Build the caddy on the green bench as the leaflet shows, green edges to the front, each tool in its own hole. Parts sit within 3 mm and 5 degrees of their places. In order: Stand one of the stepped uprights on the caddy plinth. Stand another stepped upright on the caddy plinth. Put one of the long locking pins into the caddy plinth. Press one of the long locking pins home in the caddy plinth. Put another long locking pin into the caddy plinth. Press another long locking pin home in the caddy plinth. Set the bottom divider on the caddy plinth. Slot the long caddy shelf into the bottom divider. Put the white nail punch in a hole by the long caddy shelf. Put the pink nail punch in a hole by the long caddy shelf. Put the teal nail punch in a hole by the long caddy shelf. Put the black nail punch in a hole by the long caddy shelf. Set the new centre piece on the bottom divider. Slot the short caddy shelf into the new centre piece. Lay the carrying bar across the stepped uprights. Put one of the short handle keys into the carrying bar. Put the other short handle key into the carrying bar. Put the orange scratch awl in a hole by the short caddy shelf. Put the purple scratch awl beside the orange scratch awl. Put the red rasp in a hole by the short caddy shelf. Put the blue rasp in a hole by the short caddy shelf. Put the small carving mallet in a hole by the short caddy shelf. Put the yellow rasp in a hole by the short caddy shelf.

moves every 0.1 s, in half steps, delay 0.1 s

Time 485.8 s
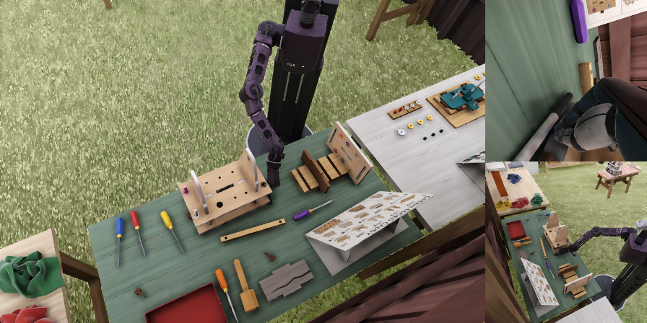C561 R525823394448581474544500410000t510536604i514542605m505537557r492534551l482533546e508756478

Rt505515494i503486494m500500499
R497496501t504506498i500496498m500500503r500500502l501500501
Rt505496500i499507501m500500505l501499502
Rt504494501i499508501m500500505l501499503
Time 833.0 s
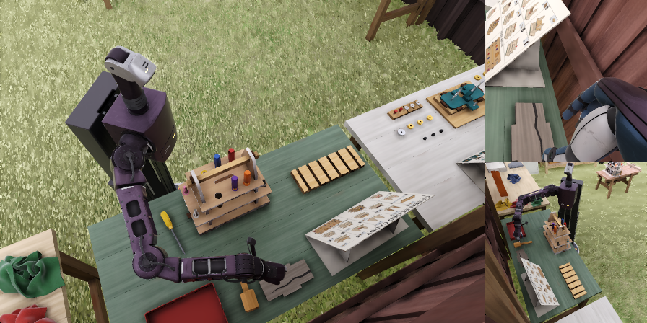C561 R523779296505598517598498482025t513513605i512565606m505537562r492534555l482533550e431730295

R457560438476474504500t500496500i500505500
R448558434471470504500t500487500i500513500
R445554436472468502500t500496500i500504500
R442550437473468500500t500488499i500511499
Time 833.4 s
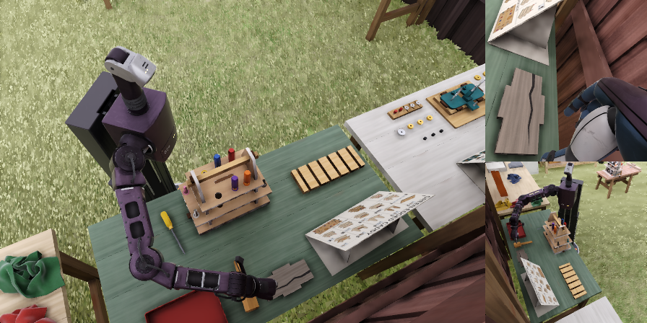C561 R512792281501600498600499504037t513506605i512573606m505537562r492534555l482533550e427733295

R441546439471470499500
R440538441472470497500
R440532445473470496500
R446524460478476496500t500499500
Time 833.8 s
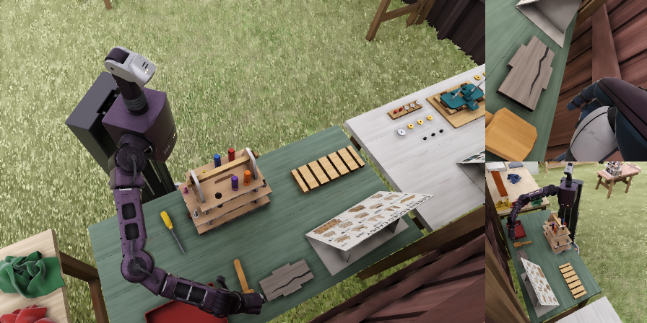C561 R502799270505598483597499523050t513497604i512582605m505537562r492534555l482533550e420735294

R460516478481482497500
R478508491489490499500
hold
hold
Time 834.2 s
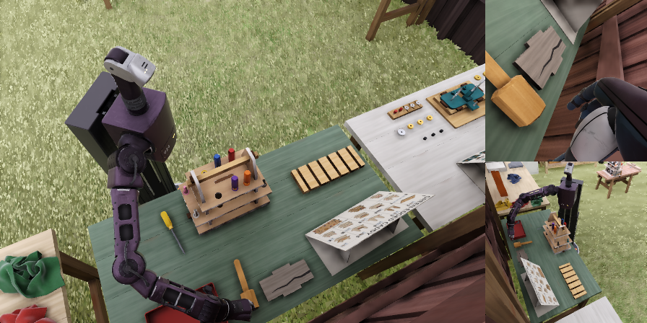C561 R497801266508597475595500531050t513497604i512582605m505537562r492534555l482533550e415735293

hold
hold
R515514519500498500500
R530532533
R540546540
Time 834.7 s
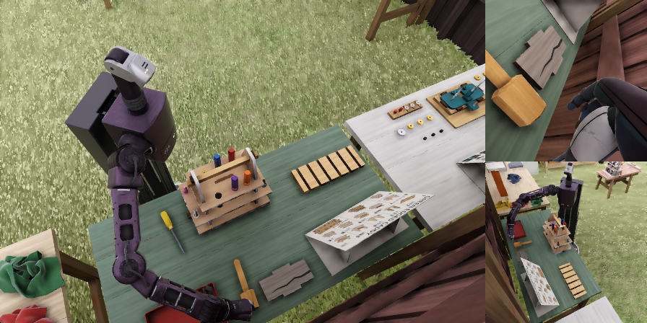C561 R499803268508597475595500532050t513497604i512582605m505537562r492534555l482533550e418738295

R538548537500498500500
R526544529
R513538518
R504534509
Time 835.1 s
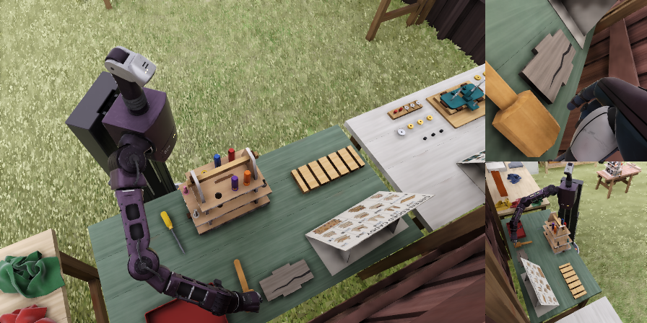C561 R505812274508597476595500533050t513497604i512582605m505537562r492534555l482533550e425744298

R500532504
R498530504e513514511
R499524502
R501514503
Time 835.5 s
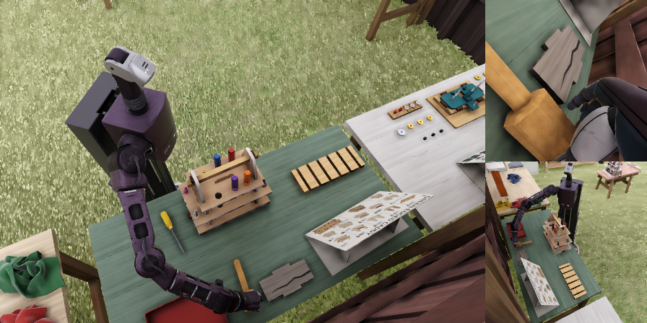C561 R505819274508597476595500533050t513497604i512582605m505537562r492534555l482533550e427747301

hold
hold
Rt500506500i500494500
hold
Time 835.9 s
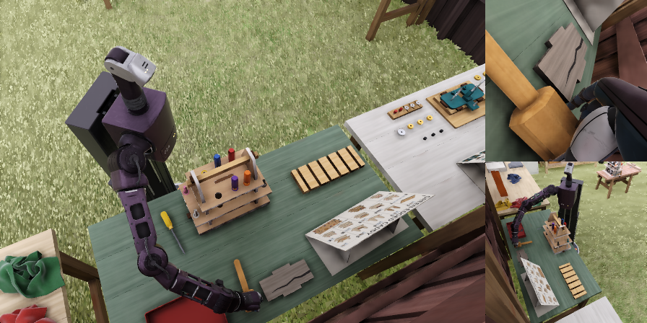C561 R506820274508597476595500532048t513498604i512580605m505537562r492534555l482533550e428747301

Rt500506500i500495500
Rt500505500i500494500
Rt500505500i500494500
Rt500505500i500494500
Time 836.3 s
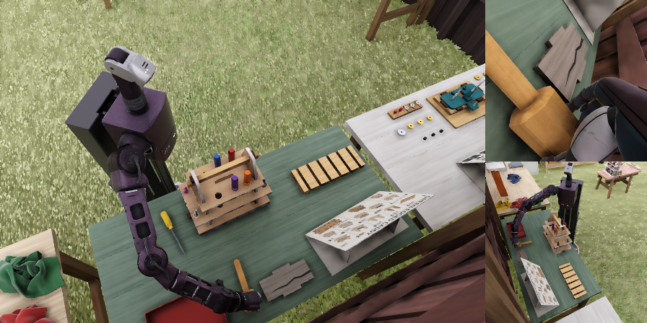C561 R506820274508597476595500532036t513505604i512572605m505537562r492534555l482533550e428747301

Rt500504500i500495500
Rt500499500i500499500
Rt500504500i501495500
Rt500510500i501490500m500500498r500500498l500500498
Rt501514499i501487499m500500497l501500498
Rr500500497
Rt501514499i501486498m500500497l501500498
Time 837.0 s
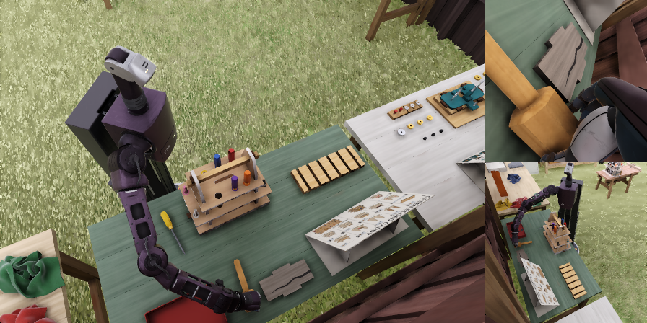C561 R506820274508597476595500532032t513508604i512569605m505537559r492533553l483533548e428747301

Rr500500498
R498496504m500500497r500500498l500500498
R497478505504500500500r500500498l500500498
R496460509508500502500
R495446515515500505500m500500498r500500498l500500498
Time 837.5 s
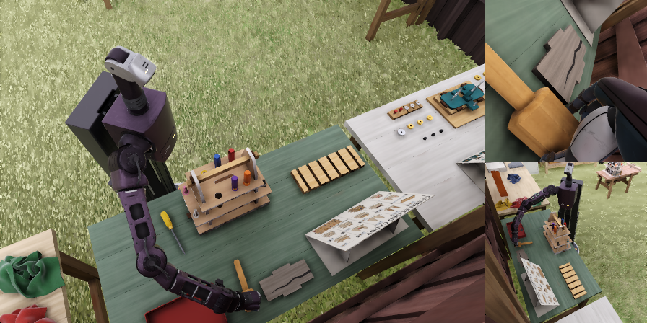C561 R505817275508597478595500533033t513507605i512568605m505537556r492533550l482533545e426745299

R493446523522500509500
R491446527527500509500
R491446527529500510500m500501498r499501499l500501499
R489448526529500510500
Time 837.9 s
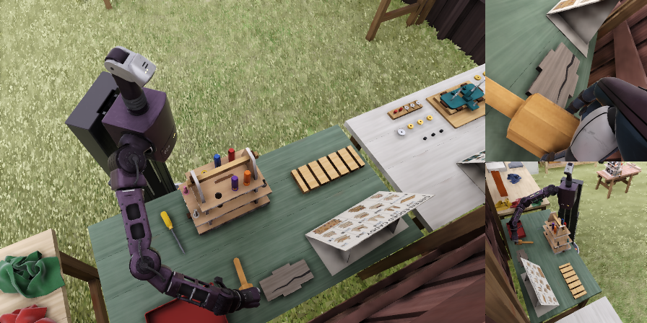C561 R504807280502600495595500532033t513507605i512568605m505537554r492534549l482533544e424740297

R491448527529500510500
R490448529529500510500
R491450527529500510500t500514499r500501499l500501499
R491454527527500509500
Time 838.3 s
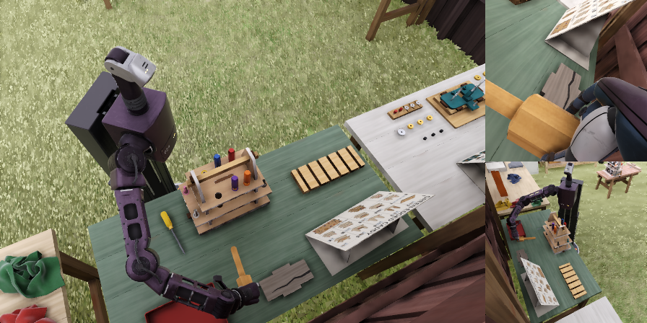C561 R502797285495599514595500532033t513507605i512568605m505538552r491534548l482534543e424737295

R491456527527500509500
R491458527527500509500
R489464526527500509500e508488497
R491468527525500508500
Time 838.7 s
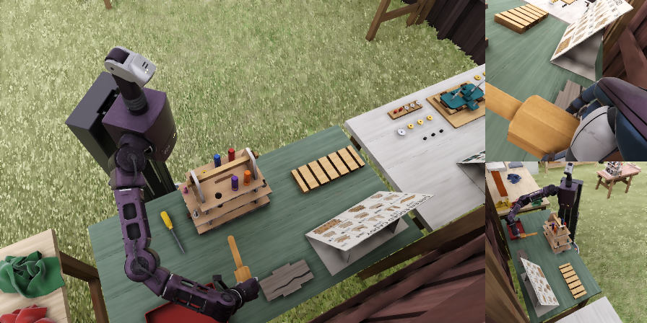C561 R500788292489593534595499532033t512507605i512568605m505538552r491535547l482535543e425735295

R491470527524500510500
R491474527524500510500
R491474527525500508500
R491474527525500508500
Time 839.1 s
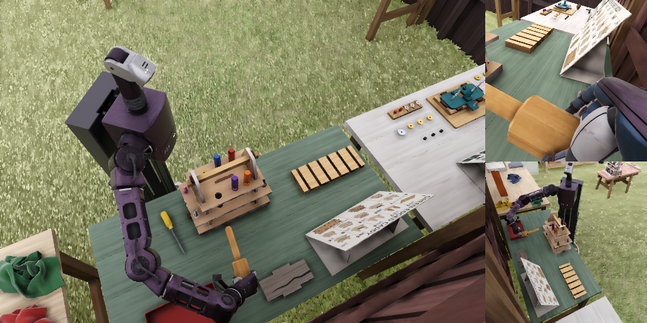C561 R498784296484587547595500532033t512507605i512568605m505538552r491535547l482535543e425734295

R491476527525500508500
R490476529527500509500
R488476528527500509500
R489476526525498508500
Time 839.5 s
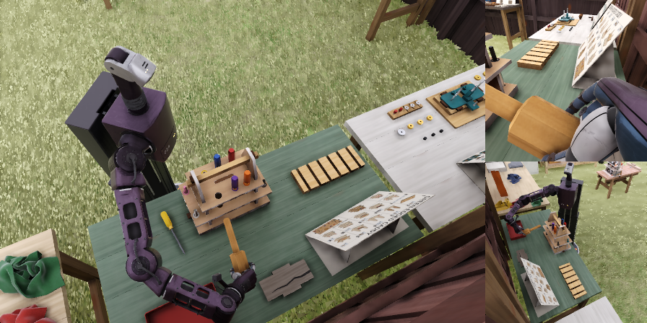C561 R496779302480576562595500532033t512507605i512568605m505538552r491535547l482535543e426735295

R489476526524498510500
R490476529524500510500e501496498
R490476529525500508500e497488496
R489476526523500507500e498486495
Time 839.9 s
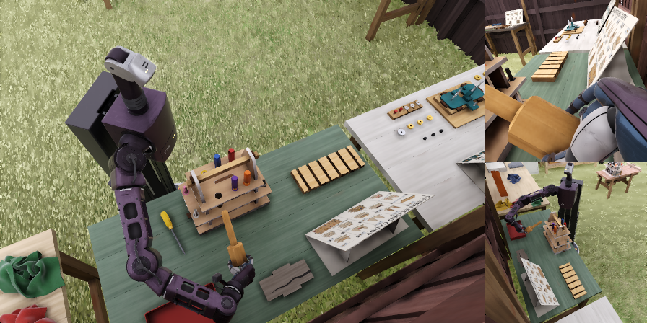C561 R494774307475563573595500532033t512507605i512568605m505538552r491535547l482535543e426734295

R491480522519500507500t503514499r500501499e500488496
R495488515512500504500e502490496
R498494508505500503500e503496499
hold
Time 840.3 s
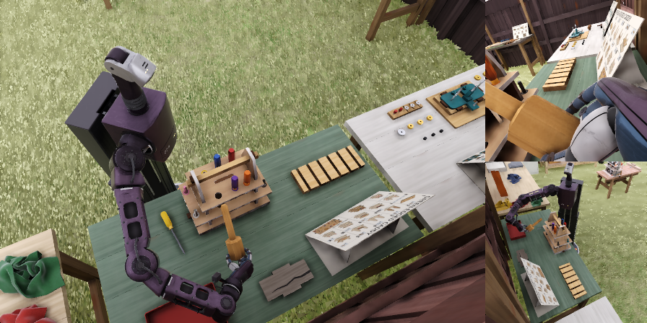C561 R493771310473555579595500532033t513507605i512568605m505538552r492536547l482535542e426732294

hold
hold
R522488509491502496500t501517498i502486498
R548478515481502493500i502485498
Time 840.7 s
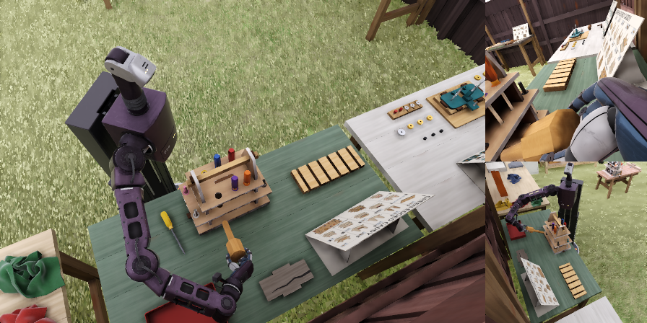C561 R495771310474557578595500532034t513507605i512568605m505538552r492536547l482535542e426732294

R573468523470502492500
R585464527464504491500
R586462525462506490500
R584462524462506487500
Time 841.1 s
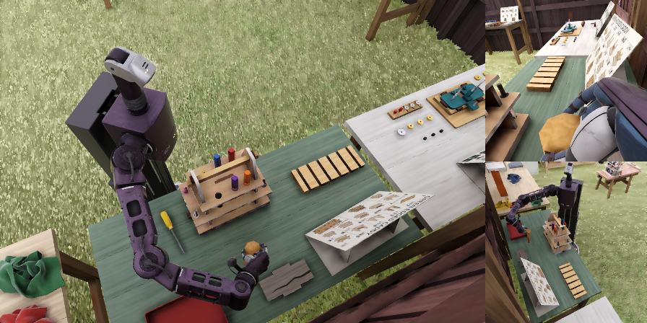C561 R513764314480576561596502529033t512507604i513568605m505538552r492536547l482535542e435727296

R580464522461504489500
R579464521461506489500e549458518
R575464520461506489500e550460521
R572464521461506489500e553462524
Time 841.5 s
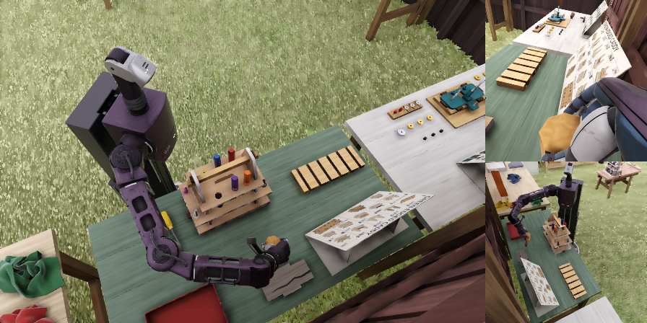C561 R527759317487590542596502526033t513507604i513568605m505538552r492536547l482535542e445720300

R568466521462506492500e548464529
R564464519462506492500e547460530
R560464519462506492500
R558466518460508491500
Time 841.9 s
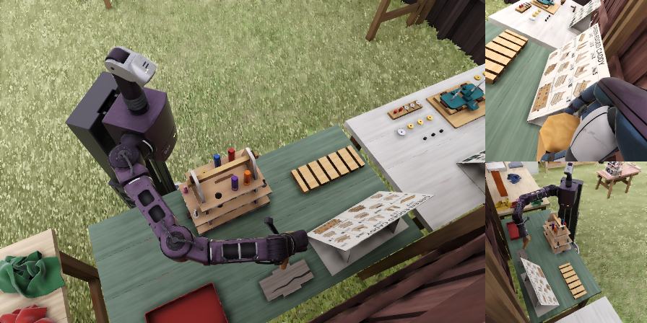C561 R541753319492598518598503522033t513507604i513568605m505538552r492536547l482535542e455713306

R554466518460508491500
R549466518462508492500
R544464520461508494500
R538464521460508496500
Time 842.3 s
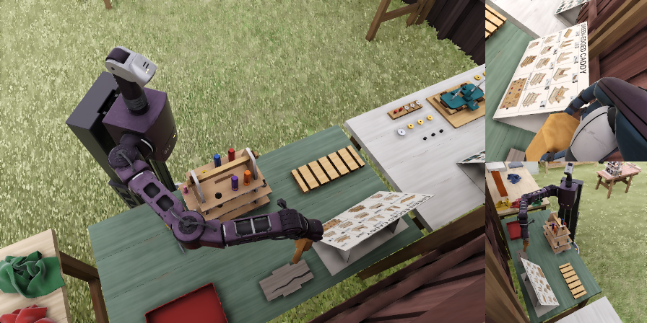C561 R553745322498599488599504515033t513507605i513568605m505538552r492536547l482535542e464706314

R536464522460508496500
R533464523460508496500
R526466524462508496500
R521466526462508496500
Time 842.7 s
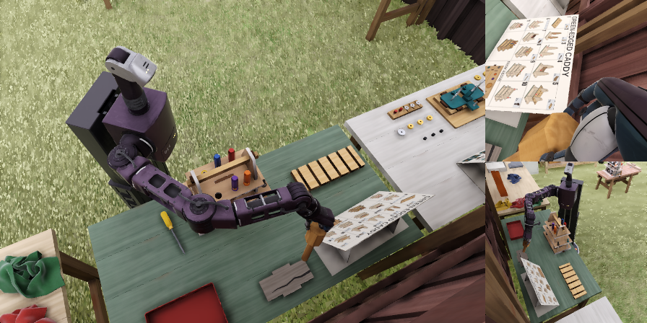C561 R559739325499594465600505509033t514507605i513568605m505538552r492536547l482535542e471700323

R517464529462508496500
R513464531461508498500
R508464533461510498500e523472556
R504466536460510500500
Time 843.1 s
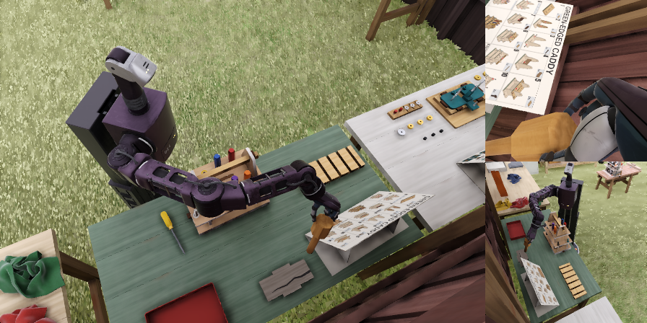C561 R562732330497579439600504500033t514507605i513568605m505538552r492536547l482535542e476695334

R498464539460510500500
R494466544462510501500
R488466546462510501500e515480564
R485468548462510501500e513476569
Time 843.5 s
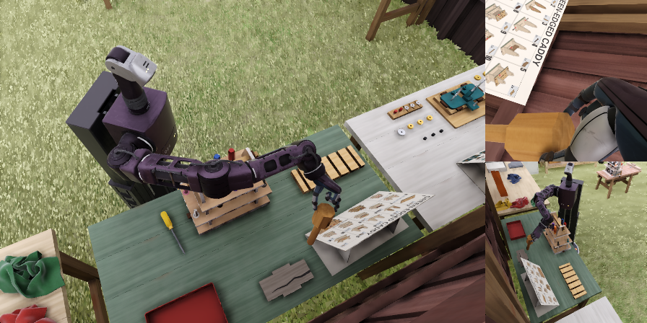C561 R561725337491561421600504492033t514507604i513568605m505538552r492536547l482535542e479691345

R480468553462510504500e511470581
R479470556462510504500e504464596
R479474550469510504500e499470591
R481478538476508504500t498516498e499482573
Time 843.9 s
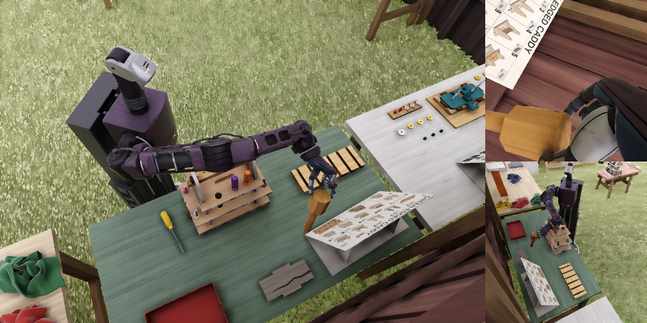C561 R558719346485542410599504486033t514507604i513568605m505538552r492536547l482535542e480684362

R487488521486506502500e497492546
hold
R497498501
hold
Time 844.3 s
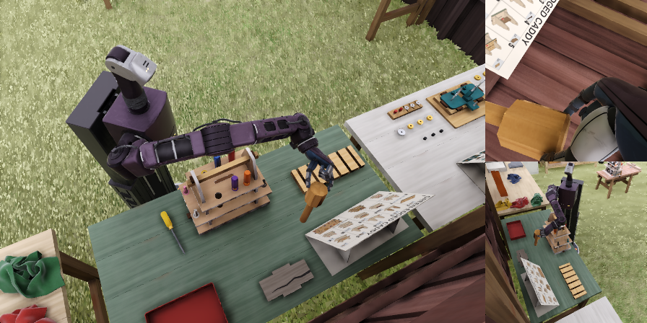C561 R556718348483536408598504483033t513507604i513568605m505538552r492536547l482535542e480683368

hold
hold
hold
R497498501
